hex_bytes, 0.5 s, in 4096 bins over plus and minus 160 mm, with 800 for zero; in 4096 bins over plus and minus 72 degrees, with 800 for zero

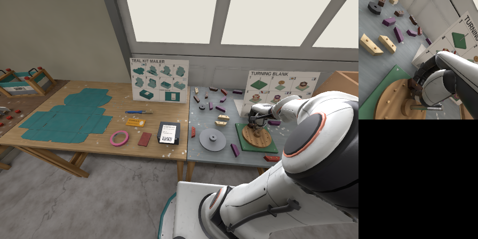R 452 577 457, 19 98 -2, 5 0 100, 17, tips 21 46 176, 34 85 177, 9 84 177, -14 61 79, -31 59 72. Base. Camera 634, 0 76 65, 100 0 0

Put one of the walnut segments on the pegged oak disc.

7F98187BD800800800D057FD777820803858814804860810800800800800800800800800800
